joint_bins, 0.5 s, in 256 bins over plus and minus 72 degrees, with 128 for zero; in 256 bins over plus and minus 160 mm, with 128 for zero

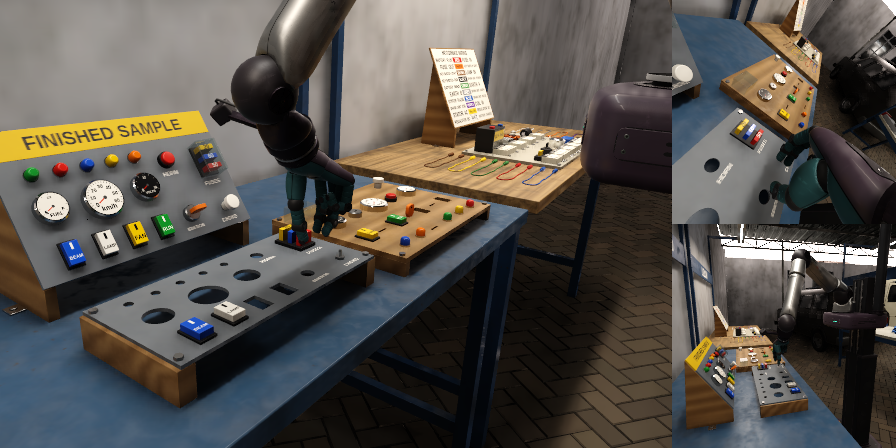R joints -15 61 19 92 123 -66 -21, 492 108 72, 0 -1 -100, 0 -100 1, 29, tips 15 25 125, 23 69 125, 6 69 125, -10 40 65, -22 39 59. Torso joints 866. Base. Camera 58 682 335, 53 -78 -33, -82 -57 4

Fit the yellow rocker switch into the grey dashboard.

147 124 118 137 117 145 118 76 128 128 128 128 128 128 128 128 128 128 128 128 128 128 128 128 128 128 128
